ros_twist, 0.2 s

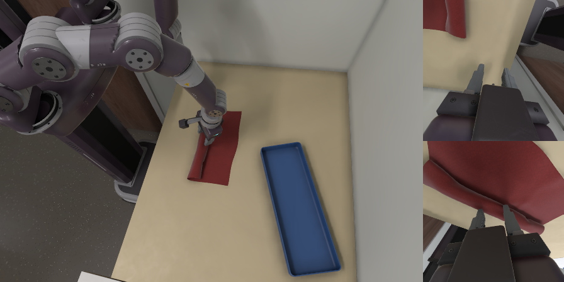R 412 -21 41, -26 0 -96, 63 -76 -17, 43. L 290 167 112, 0 0 -100, -100 -2 0, 42. Base. Camera 616 -419 826, -20 43 -88, 97 23 -11

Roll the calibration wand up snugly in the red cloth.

right_twist: {linear: {x: 0.076, y: 0.000, z: -0.010}, angular: {x: 0.00, y: 0.00, z: 0.00}}
right_gripper: {position: 0.043}
left_twist: {linear: {x: 0.000, y: 0.000, z: 0.000}, angular: {x: 0.00, y: 0.00, z: 0.00}}
left_gripper: {position: 0.042}
cmd_vel: {linear: {x: 0.000, y: 0.000}, angular: {z: 0.00}}
